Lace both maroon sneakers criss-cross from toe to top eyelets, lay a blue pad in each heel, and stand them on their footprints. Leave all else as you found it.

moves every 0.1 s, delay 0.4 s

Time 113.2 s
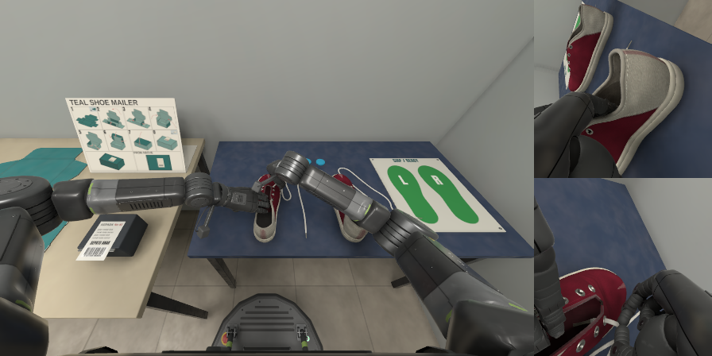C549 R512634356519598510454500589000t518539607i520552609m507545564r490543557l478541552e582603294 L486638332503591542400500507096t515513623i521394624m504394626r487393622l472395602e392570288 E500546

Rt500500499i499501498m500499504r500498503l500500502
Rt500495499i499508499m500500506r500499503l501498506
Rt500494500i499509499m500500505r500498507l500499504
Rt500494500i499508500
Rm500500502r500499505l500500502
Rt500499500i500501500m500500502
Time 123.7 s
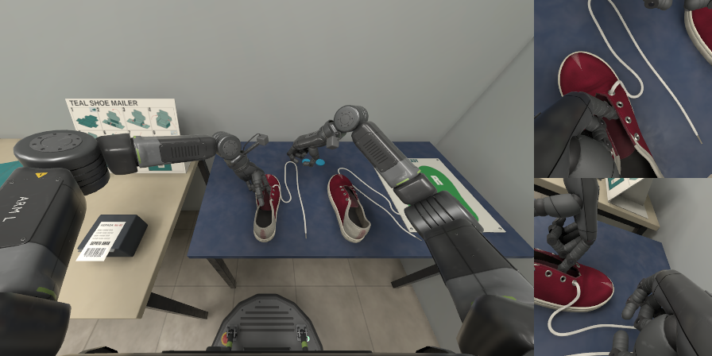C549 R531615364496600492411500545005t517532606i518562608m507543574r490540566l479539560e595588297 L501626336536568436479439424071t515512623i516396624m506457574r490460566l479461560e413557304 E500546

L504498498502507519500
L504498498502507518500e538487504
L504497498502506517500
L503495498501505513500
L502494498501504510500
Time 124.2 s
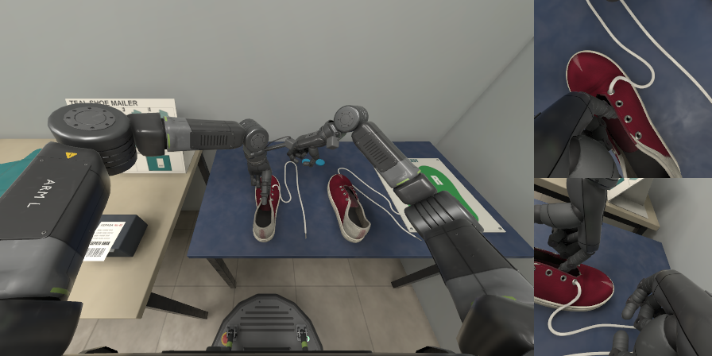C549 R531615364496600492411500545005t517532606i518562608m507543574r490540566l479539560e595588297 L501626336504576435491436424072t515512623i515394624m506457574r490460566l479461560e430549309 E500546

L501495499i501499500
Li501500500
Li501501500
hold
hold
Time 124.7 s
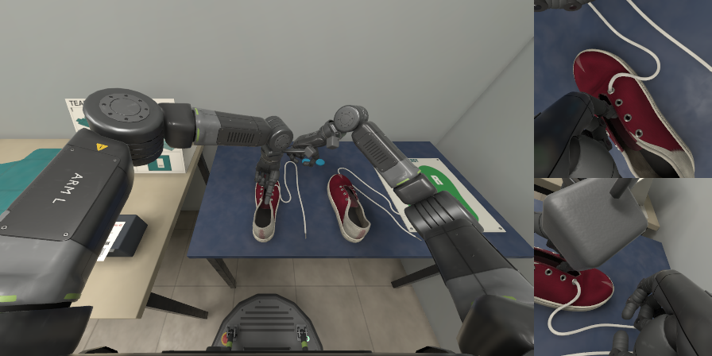C549 R531615364496600492411500545005t517532606i518562608m507543574r490540566l479539560e595588297 L502624336480575438500436423072t515512623i515393623m506457574r490460566l479461560e445544311 E500546

hold
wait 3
L498500499
hold
hold
L498499499
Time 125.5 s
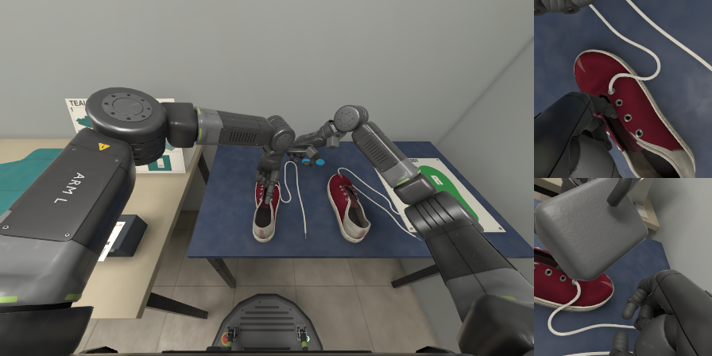C549 R531615364496600492411500545005t517532606i518562608m507543574r490540566l479539560e595588297 L502624336479575438500436423072t515512623i515394623m506457574r490460566l479461560e446543311 E500546

hold
Li500502500
R500499499 L500497499i500501501
R507499498 L501491498
R513499497 L502484498i500499500
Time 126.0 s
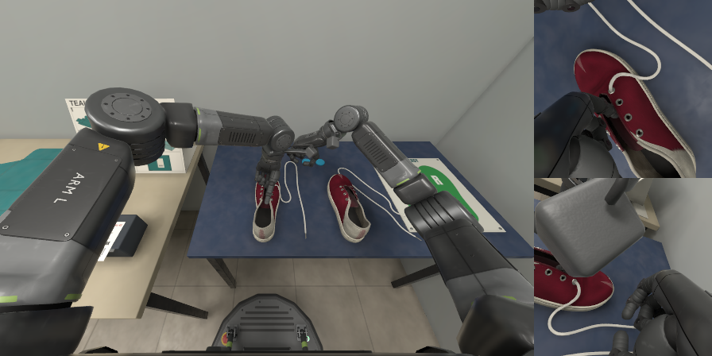C549 R531615364496600492411500545005t517532606i518562608m507543574r490540566l479539560e595588297 L501624336479575438500436423072t515512623i516394623m506457574r490460566l479461560e446544311 E500546

R515498497 L501480498
R512499498 L500480499501501499500t500492502i500502501
R507499499 L497485504503506496500t500486502i500506501
L493489509505511493500t500485500i500511501
L489494512506514491500t499488496i499513498e479495498
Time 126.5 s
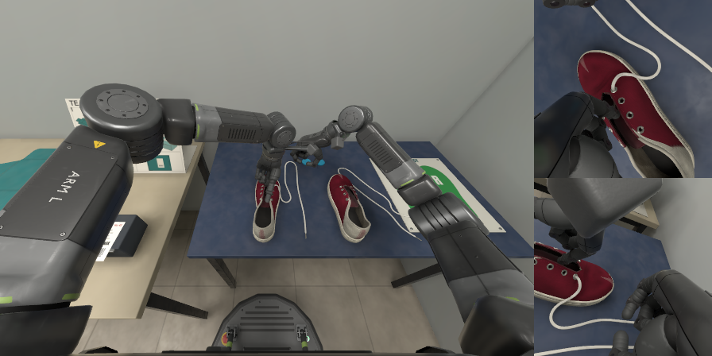C549 R534615363496600492411500545005t517532606i518562608m507543574r490540566l479539560e597588296 L502620336479576438500436423071t515512623i516396624m506457574r490460566l479461560e446542310 E500546

L487497513507514490500t499491491i499511493
L487498513508515490500t501488483i500510486
L488498514508515490500t501491486i501511484
L488497514507515489500t501489490i501510489
L487498513507515489500t500490496i501510495
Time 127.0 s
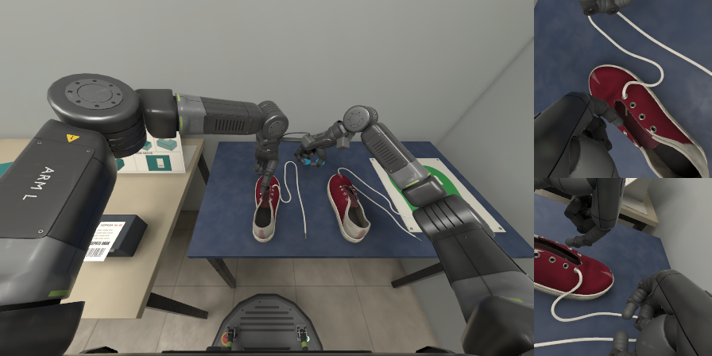C549 R537615363496600492411500545005t517532606i518562608m507543574r490540566l479539560e598588295 L500615340478582447482443420046t515495622i515411625m506457574r490460566l479461560e440538309 E500546

L486498513508515489500t501489499i501510499
L487498513508515490500t501491500i501512500
L487498514508514490500i501510500
L487499514507515489500t501496500i501505500
L487499514507515489500t500495500i500503500
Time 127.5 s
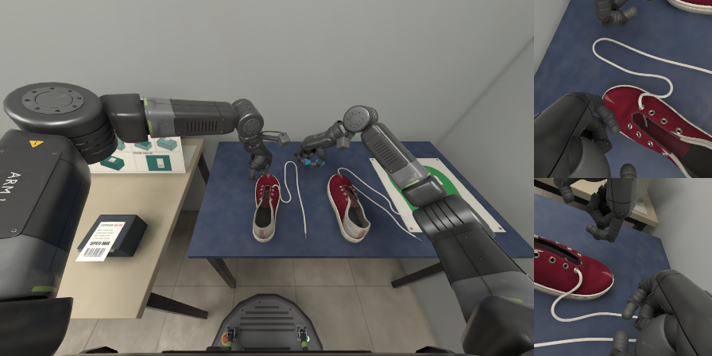C549 R537615363496600492411500545005t517532606i518562608m507543574r490540566l479539560e598588295 L494615348482591463453459422021t516478606i517428608m506457574r490460566l479461560e426540307 E500546

L487498514507515489500t499503499i500503499l500500499
L487498513507515490500t500498497i502509496m500500498r500499498l500500498e483515493
L487498513507514490500t500499500i500501500m500499500r500499500l501500500
L490499511507512492500m500500501
L492499509505509493500i499498502m500500501r500500501l500500501
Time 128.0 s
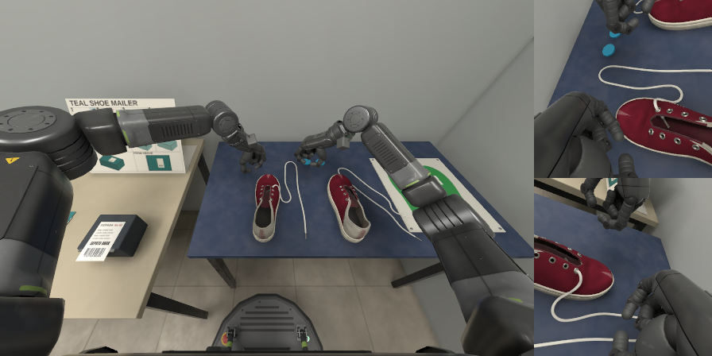C549 R537615363496600492411500545005t517532606i518562608m507543574r490540566l479539560e599588295 L488615356492598479428480433006t517468607i518438608m506457574r490460566l479461560e414547304 E500546

L494499505504507495500t500499501i499498501
L495499503502505497500t500499500i500499500
L498499501
hold
hold
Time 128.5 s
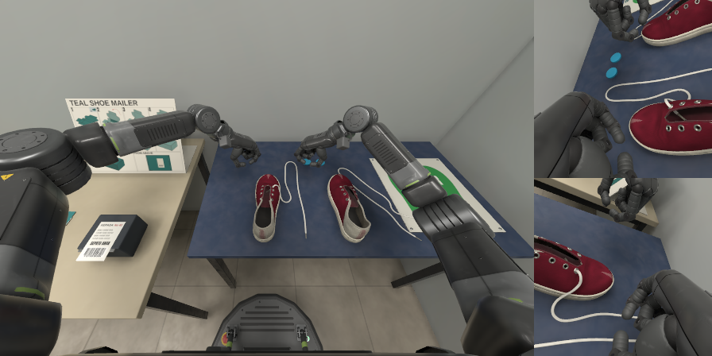C549 R537615363496600492411500545005t517532606i518562608m507543574r490540566l479539560e599588295 L483614362503600491414497449004t517468606i518441608m506456574r490460566l479461560e407555301 E500546

hold
hold
hold
L501498498
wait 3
R497501499498504502500
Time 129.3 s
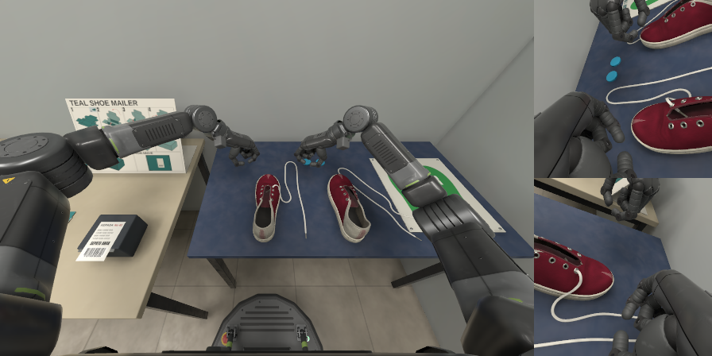C549 R537615363496600492411500545005t517532606i518562608m507543574r490540566l479539560e599588295 L482614363504600492413499451003t517467606i518440608m506456574r490460566l478461560e406557300 E500546

R493503498495507504500
R488506498492511506500
R486507498490513507500
R484508498488515507500
R484508498488515507500
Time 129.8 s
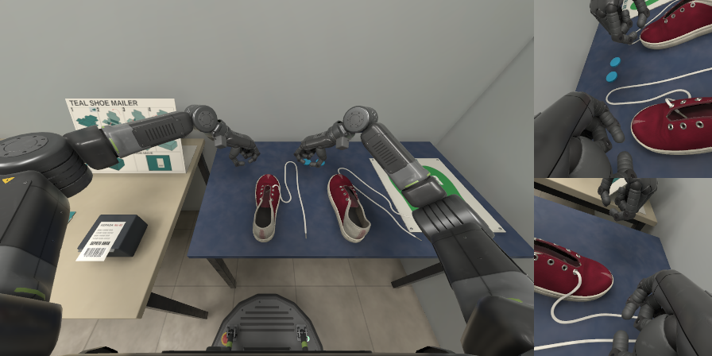C549 R536615363494599490412499548005t517532606i518562608m507543574r490540566l479539560e599588294 L483614363504600492413499451003t517467606i518440608m506456574r490460566l478461560e406556300 E500546

R484508498489515508500e495507499
R485509498489515508500 L500499499
R485509498489515508500
R484509498488515508500
R484508497488515508500
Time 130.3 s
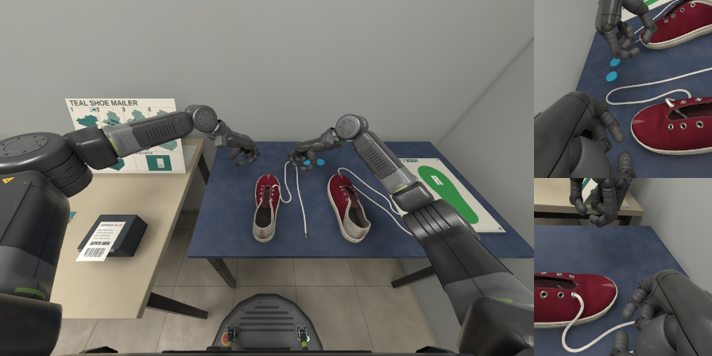C549 R528619362479594475426501567005t517532606i518562608m507543574r490540566l479539560e595592294 L483614363504600492413499451003t517467606i518440608m506456574r490460566l478461560e406556300 E500546

R484510497488516508500
R483512495489515508500
R481517493490514507500
R480522490493509505500
R482526489497504502500
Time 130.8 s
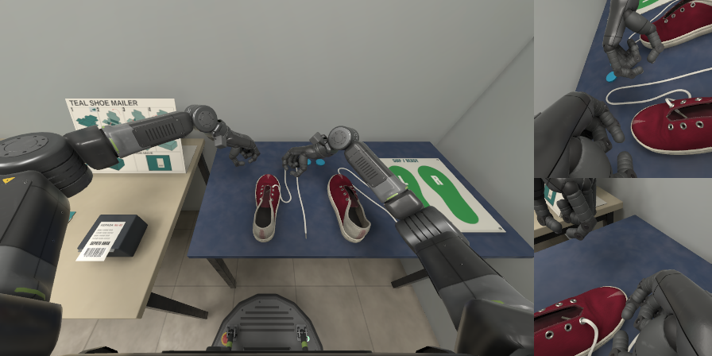C549 R520624360458584464445508583005t517532606i518562608m507543574r490540566l479539560e593597292 L483614363504600492413499451003t517467606i518440608m506456574r490460566l478461560e406556300 E500546

R487522490
R493514493
R497506496
R499502498
hold
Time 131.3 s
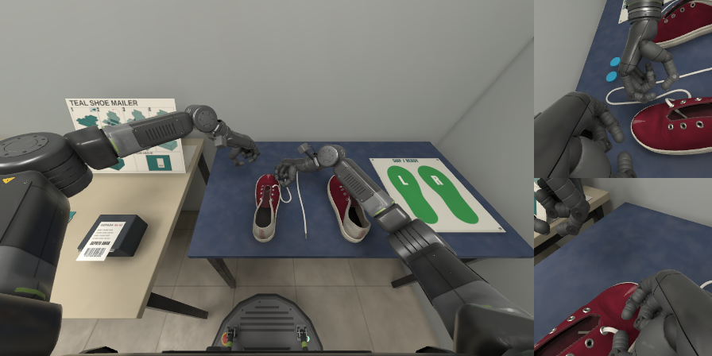C549 R510634357446575462458515590005t517532606i518562608m507543574r490540566l479539560e590605288 L483614363504600492413499451003t517467606i518440608m506456574r490460566l478461560e407556300 E500546

Rt500503500i500497500
Rt500505500i500495500
hold
Ri501495500
Ri501495500
Rt500501500i501495500
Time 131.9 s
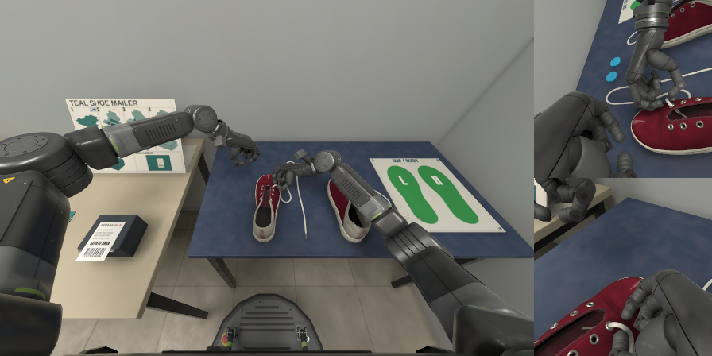C549 R509637355446575462458515590005t517533606i518561608m507543574r490540566l479539560e589607287 L483614363504600492413499451003t517467606i518440608m506456574r490460566l478461560e407556300 E500546

Rt500502500i500496500
Rt500503500i500495499
Rt500504500
Rt500505499i501495498
Rt500505499
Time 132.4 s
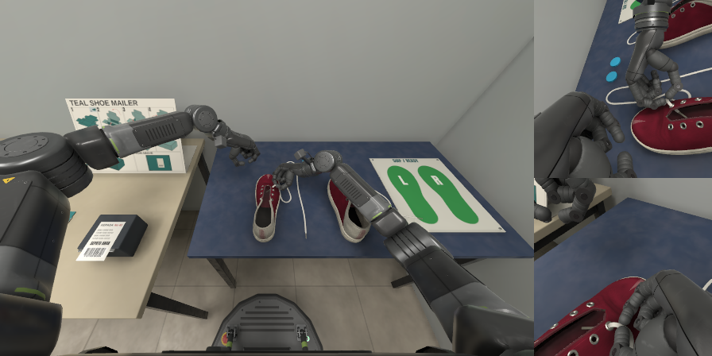C549 R509637355446575462458515590000t517537606i519553608m507543574r490540566l479539560e589607287 L483614363504600492413499451003t517467606i518440608m506456574r490460566l478461560e407556300 E500546

Rt501502498i501497498
Rt501505497i501495497m500500498r500501498l500501498
Ri501494496m500500497r500500497l500500497
Rm500500497
Rm500500497r500500497l501500497
Rm500500497r500500497
Rm500500497r500500497l501501498
Rm500500497r500500497l500500498
Rm500500497l500500498
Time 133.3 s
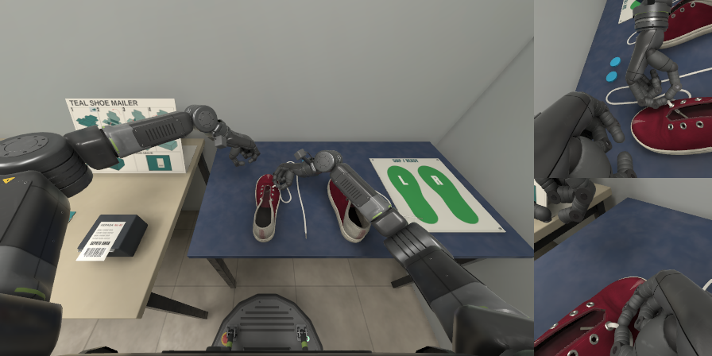C549 R509637356446575462458515590000t517539607i519551609m507543571r490540564l479539557e589607287 L483614363504600492413499451003t517467606i518440608m506456574r490460566l478461560e407556300 E500546

R500499499502499498500r500501498l500501498
R500498499505497495500m500501498
R499497500508494492500l500501499
R499496500510492490500r499501499
R498497499512491488500
R498497499513491488500r499501499
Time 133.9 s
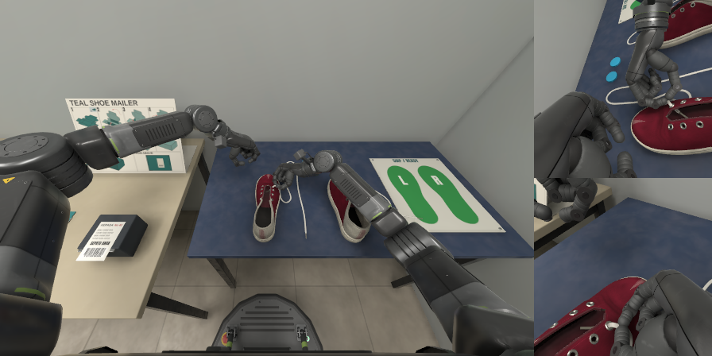C549 R509637355448577463458514589000t517539607i519551609m507543566r491540559l479540553e589607287 L483614363504600492413499451003t517467606i518440608m506456574r490460566l478461560e407556300 E500546

R498497499513491488500r500501499
R498496499513490488500
R498497498513490487500
R498497498513490488500
R498497499513490488500
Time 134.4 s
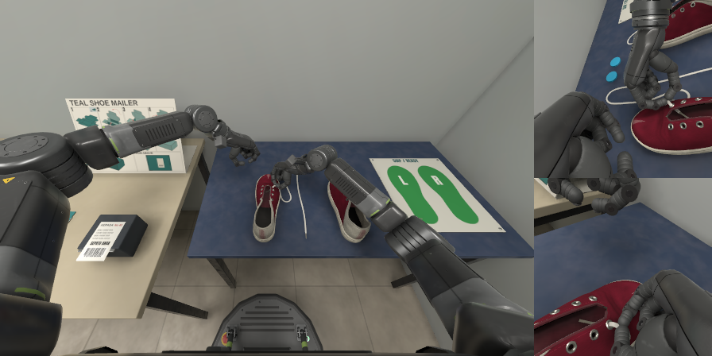C549 R509636356467591473447506585000t517539607i519551609m507544565r490541558l479541552e589604290 L483614363504600492413499451003t517467606i518440608m506456574r490460566l478461560e407556300 E500546

R498497499512490488500
R498497498512490488500
R498497499513490488500
R498497498512490489500
R498497498511490490500
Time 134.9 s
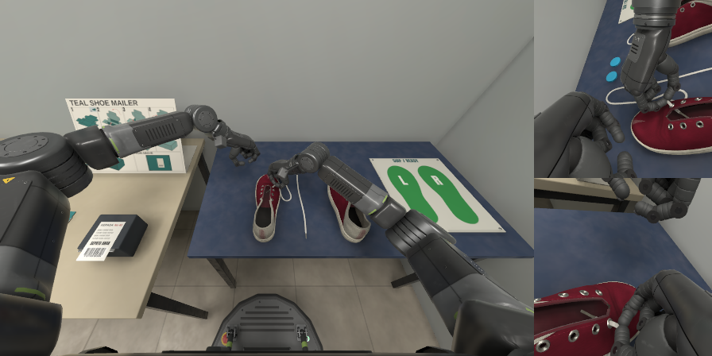C549 R509636357491599492434500575000t517539607i519551609m507544565r490542557l479541552e589601292 L483614363504600492413499451003t517467606i518440608m506456574r490460566l478461560e407556300 E500546

R498498498508492492500
R498500497505495495500
R498501496503498498500
hold
R500500499500500500500
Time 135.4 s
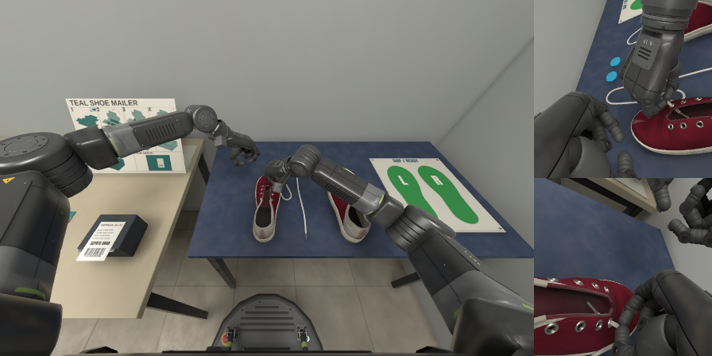C549 R509635357509599512422500562000t517539607i519551609m507544565r490542557l479541552e588598294 L483614363504600492413499451003t517467606i518440608m506456574r490460566l478461560e407556300 E500546

hold
hold
Ri501495497
Rt501503498i501499498m499500502r500500502l500500501
Rt500498499i499505499l501498503
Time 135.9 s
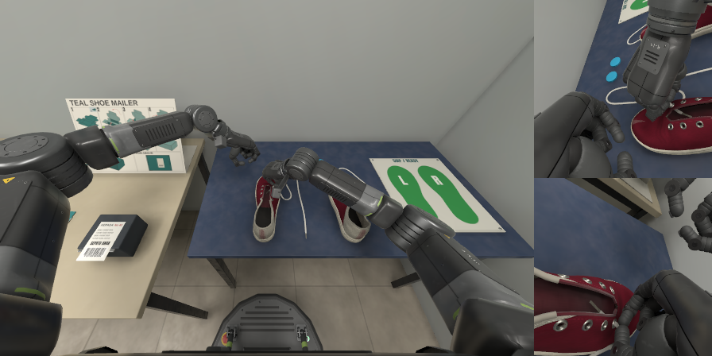C549 R508635356512598516420500560000t517539607i519551609m507544565r490542557l479541552e588599294 L483614363504600492413499451003t517467606i518440608m506456574r490460566l478461560e407556300 E500546

Rt500494499i499509499m500499507r500500505l500499504
Rt500493500i498509500m500501505r500499503
Ri499506500m500501504r500499503l500500502
Rt500498500m500500502r500500502l500500502
Rm500500502r500500502
R501497499r500500502l500500502
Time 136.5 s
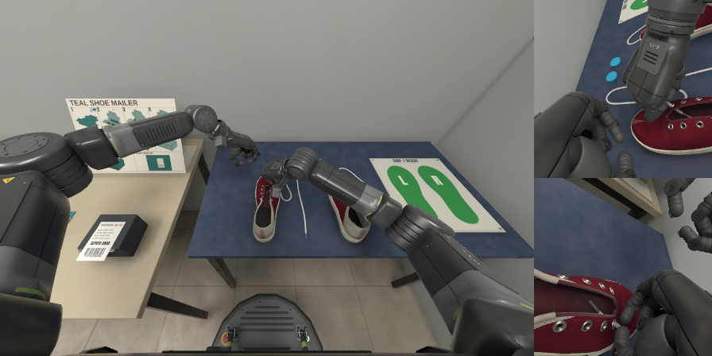C549 R508635356512598516420500560000t517535606i518558608m506544570r490542561l479539555e588598294 L483614363504600492413499451003t517467606i518440608m506456574r490460566l478461560e407556300 E500546

R502491500m500500502
R504483501r500500502
R511477504497498502500m500499501r500499501l501500501
R520474506494496504500r500499501
R530472509491494506500
R536474510489492507500
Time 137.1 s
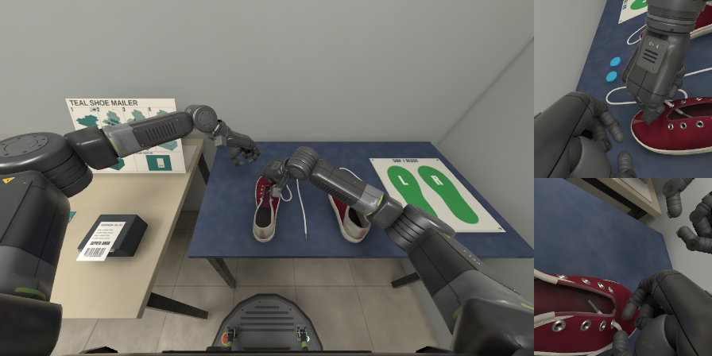C549 R508634356512598516420500560006t517532606i518562608m506544573r490541565l478539559e588598294 L483614363504600492413499451003t517467606i518440608m506456574r490460566l478461560e407556300 E500546

R538474511489492507500
R535476511489493507500
R527480508491494506500
R518486505494495504500
R509492502
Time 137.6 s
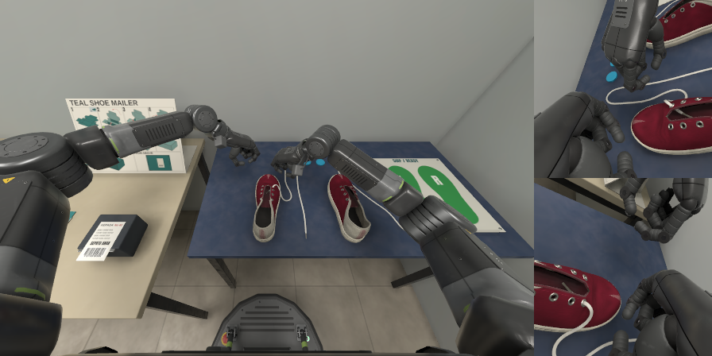C549 R519623360504600505416501554006t517532606i518562608m506543574r490540566l479539559e595591296 L483614363504600492413499451003t517467606i518440608m506456574r490460566l478461560e407556300 E500546

R503496500
hold
hold
L503500497501496500500t500501500i499498500
L506502495501492501500
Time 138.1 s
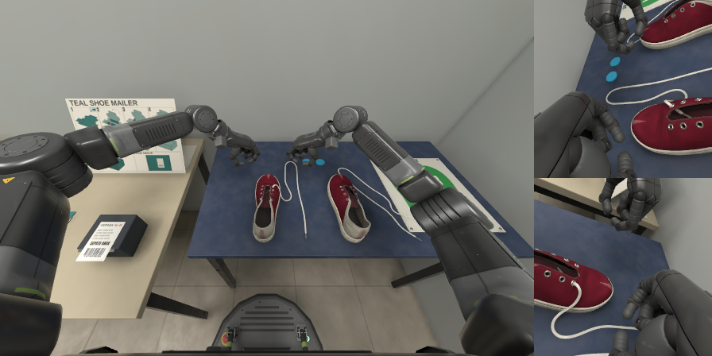C549 R530614364496600493411500545006t517532606i518562608m506543574r490540566l479539559e597585297 L483614363504600492413499451003t517467606i518440608m506456574r490460566l478461560e406556300 E500546

L509504492501487502500i500499500
L511505490500483503500
L512506489500481503500e505480502
L513506488501480503500
L513506488501480503500
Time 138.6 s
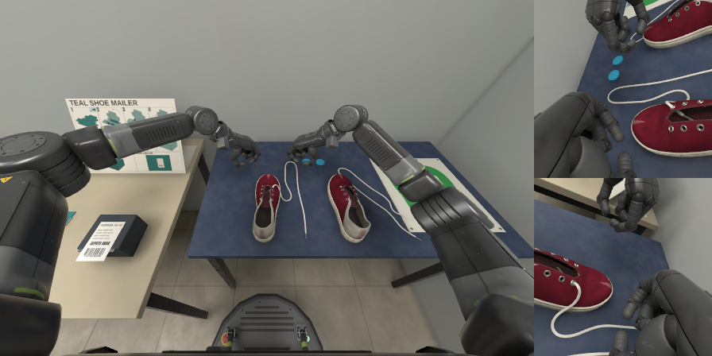C549 R531614364496600492411500545006t517532606i518562608m506543574r490540566l479539559e597585297 L484615362504600493415499447005t517467606i518439608m506456574r490460566l478461560e406555300 E500546

L513506489501480502500
L513507489500480502500
L513506489500480502500
L513506489501480503500e521500509
Re501497501 L512506489501480503500e523499509
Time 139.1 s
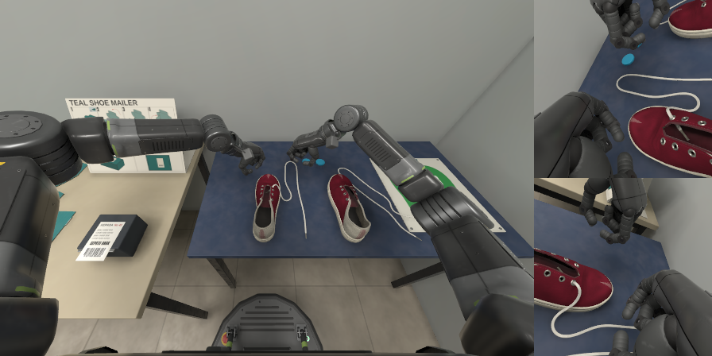C549 R531614364496600493411500545006t517532606i518562608m506543574r490540566l479539559e597585297 L490618357501600494436496423005t517467606i518438608m506457574r490460566l478461560e409547301 E500546

L513506489501479503500
L512506489501480503500
L512511489501481502500
L509515490501484502500
L505520493500490502500
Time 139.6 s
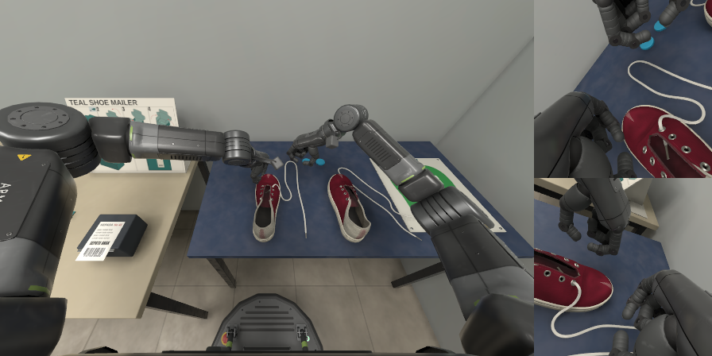C549 R530614364496600492411500545006t517532606i518562608m506543574r490540566l479539559e597585297 L496622352498600495465495406005t517467606i518438608m506457574r490460566l478461560e418546305 E500546

L501521496
L499514498500499500500
L499505499
hold
hold
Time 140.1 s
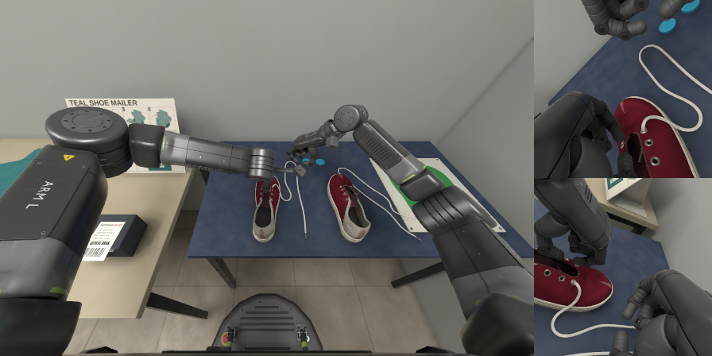C549 R530614364496600493411500545006t517532606i518562608m506543574r490540566l479539559e597584297 L501628348495600495494495400005t517467606i518438608m506457574r490460566l478461560e429551309 E500546

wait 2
Le501497500
L498499500
hold
L499499499
hold
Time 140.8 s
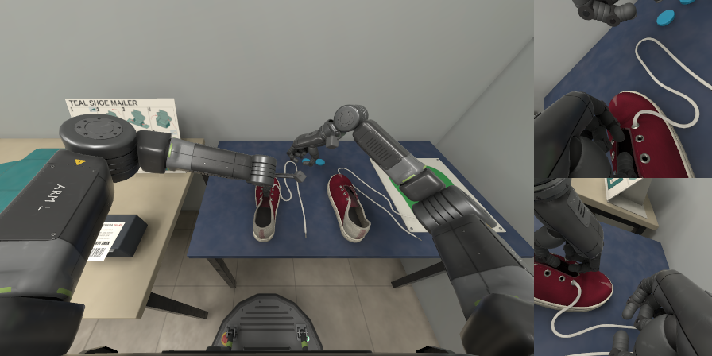C549 R530614364496600493411500545006t517532606i518562608m506543574r490540566l479539559e597584297 L501632348495600495495495400005t517467606i518438608m506457574r490460566l478461560e429553309 E500546

hold
L499502498500498500500
L499505498500497501500
L499508498500496501500
L499507498500496501500
L499508498500496501500
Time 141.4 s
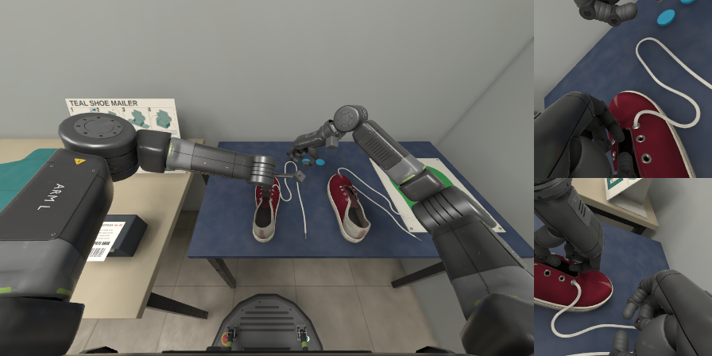C549 R530614364496600493411500545006t517532606i518562608m506543574r490540566l479539559e597585297 L501633348495600495495495400005t517467606i518438608m506457574r490460566l478461560e429553309 E500546

L499507498500497501500
L499504498500498501500
hold
hold
Lt500497500i500502501
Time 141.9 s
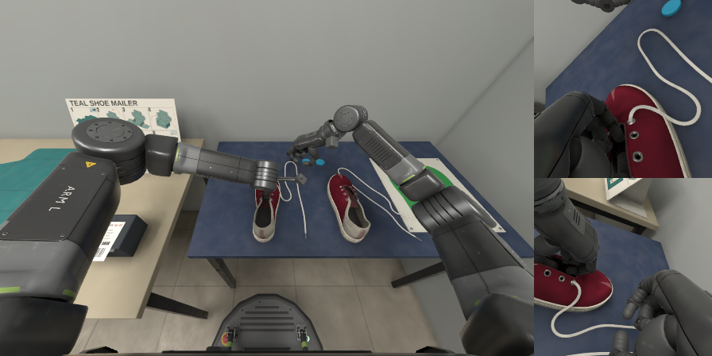C549 R530614364496600493411500545006t517532606i518562608m506543574r490540566l479539559e597585297 L501637347494600494502495400005t517467606i518439608m506457574r490460566l478461560e432555310 E500546

Lt500495500i500504501
hold
Li500505500
Li501505500
Li501505500
Lt501498500i501505499
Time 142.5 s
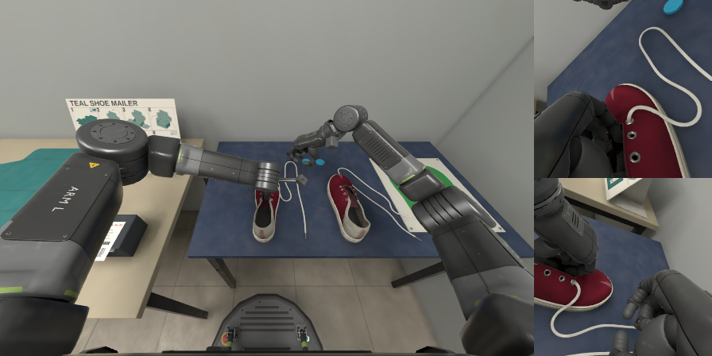C549 R530614364496600493411500545006t517532606i518562608m506543574r490540566l479539559e597585297 L501637347493600495503495400001t517465606i518441608m506457574r490460566l478461560e433556310 E500546

Lt500497500i500505499
Lt500496500i500505499
Lt500495500
Li500501499
Lt501497498i501503498r500500499l501500499
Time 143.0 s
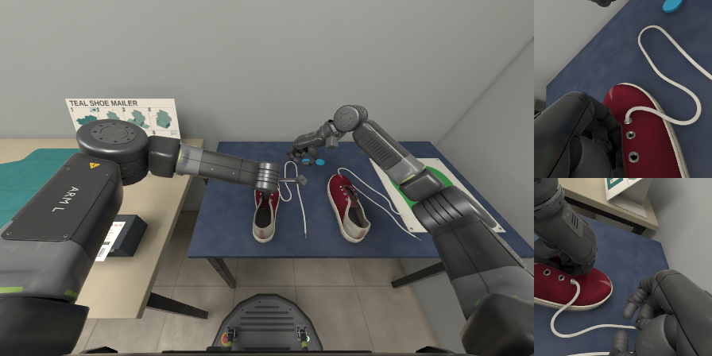C549 R530614364496600493411500545006t517532606i518562608m506543574r490540566l479539559e597585297 L501637347493600494503494400000t517462606i519448608m506457574r490460566l478461560e433556310 E500546

Lt501495496i501506496m500500497r500500497l501500497
hold
Lm500500497r500500497l501500497
L499495499t501496497i501505497m500500497r500500497l500500497
L500492500500501500500t501496498i501504497m500500497
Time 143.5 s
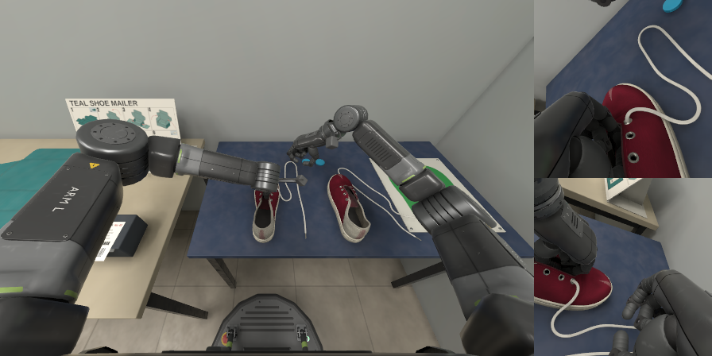C549 R530614364496600493411500545006t517532606i518562608m506543574r490540566l479539559e597585297 L501637347493600494503494400000t517460608i519448609m506457574r490460566l478461560e433556310 E500546

L500488501500504499500r500499498l500499499
L500487501500507498500
L496485503500505501500e494488499
L492484504501500505500e502484500
L487485506502495510500
